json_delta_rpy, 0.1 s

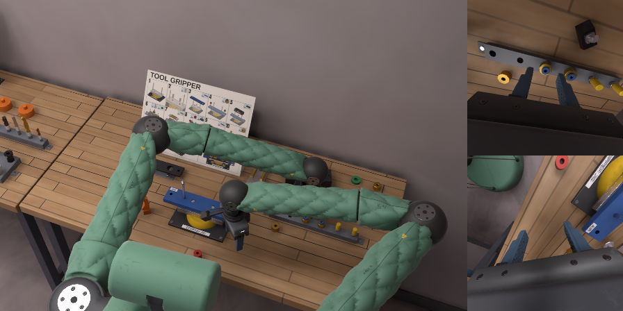R 531 22 133, 0 0 -100, 71 70 0, 66. L 754 -150 70, 0 0 -100, 3 -100 0, 43. Base. Camera -379 -325 1566, 63 24 -74, 36 -93 0

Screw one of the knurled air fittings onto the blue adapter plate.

{"left": {"position": {"x": 0.3, "y": 0.1, "z": -7.2}}}
